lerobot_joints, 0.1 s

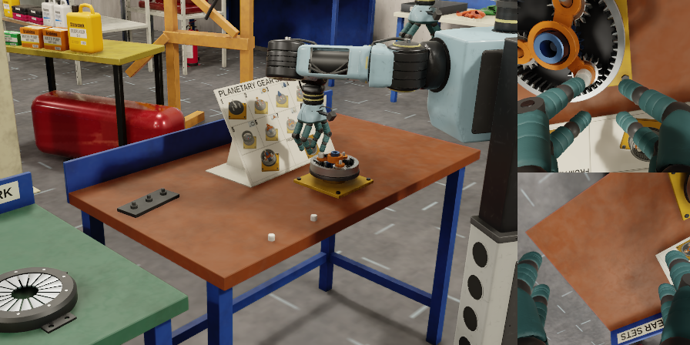R joints 115 11 -104 55 -66 97 132, 565 -78 363, 0 0 -100, 0 100 0, 112, tips 19 -66 131, 19 66 131, -19 66 131, -19 -66 131. L joints 90 59 -107 99 87 -73 -30, 479 294 108, 0 0 -100, -35 94 0, 31, tips 18 21 131, 19 -26 134, -19 -21 131, -19 21 131. Torso joints 740. Base. Camera -1177 924 723, 89 -25 -37, -27 -96 1
{"right_j1.pos": 114.6, "right_j2.pos": 11.3, "right_j3.pos": -103.6, "right_j4.pos": 55.0, "right_j5.pos": -65.6, "right_j6.pos": 97.2, "right_j7.pos": 132.4, "right_grip.pos": 100, "right_thumb_x.pos": 18.6, "right_thumb_y.pos": -65.9, "right_thumb_z.pos": 131.2, "right_index_x.pos": 18.6, "right_index_y.pos": 65.7, "right_index_z.pos": 131.2, "right_middle_x.pos": -18.6, "right_middle_y.pos": 65.7, "right_middle_z.pos": 131.2, "right_ring_x.pos": -18.6, "right_ring_y.pos": -65.7, "right_ring_z.pos": 131.2, "left_j1.pos": 89.9, "left_j2.pos": 59.2, "left_j3.pos": -106.8, "left_j4.pos": 98.6, "left_j5.pos": 87.4, "left_j6.pos": -73.0, "left_j7.pos": -29.7, "left_grip.pos": 27, "left_thumb_x.pos": 18.3, "left_thumb_y.pos": 21.2, "left_thumb_z.pos": 131.0, "left_index_x.pos": 18.6, "left_index_y.pos": -25.5, "left_index_z.pos": 133.7, "left_middle_x.pos": -18.6, "left_middle_y.pos": -20.7, "left_middle_z.pos": 130.8, "left_ring_x.pos": -18.6, "left_ring_y.pos": 20.8, "left_ring_z.pos": 130.8, "t1.pos": 739.7, "forward.pos": 0.0, "left.pos": 0.0, "turn_left.pos": 0.0}

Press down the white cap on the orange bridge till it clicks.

{"right_j1.pos": 114.6, "right_j2.pos": 11.3, "right_j3.pos": -103.6, "right_j4.pos": 55.0, "right_j5.pos": -65.6, "right_j6.pos": 97.1, "right_j7.pos": 132.4, "right_grip.pos": 100, "right_thumb_x.pos": 18.6, "right_thumb_y.pos": -65.8, "right_thumb_z.pos": 131.2, "right_index_x.pos": 18.6, "right_index_y.pos": 65.7, "right_index_z.pos": 131.2, "right_middle_x.pos": -18.6, "right_middle_y.pos": 65.7, "right_middle_z.pos": 131.2, "right_ring_x.pos": -18.6, "right_ring_y.pos": -65.7, "right_ring_z.pos": 131.2, "left_j1.pos": 89.9, "left_j2.pos": 59.1, "left_j3.pos": -106.9, "left_j4.pos": 98.6, "left_j5.pos": 87.1, "left_j6.pos": -73.1, "left_j7.pos": -29.6, "left_grip.pos": 26, "left_thumb_x.pos": 18.3, "left_thumb_y.pos": 21.3, "left_thumb_z.pos": 131.0, "left_index_x.pos": 18.6, "left_index_y.pos": -23.5, "left_index_z.pos": 132.7, "left_middle_x.pos": -18.6, "left_middle_y.pos": -21.1, "left_middle_z.pos": 130.9, "left_ring_x.pos": -18.6, "left_ring_y.pos": 20.5, "left_ring_z.pos": 130.9, "t1.pos": 740.1, "forward.pos": 0.0, "left.pos": -0.1, "turn_left.pos": 0.0}
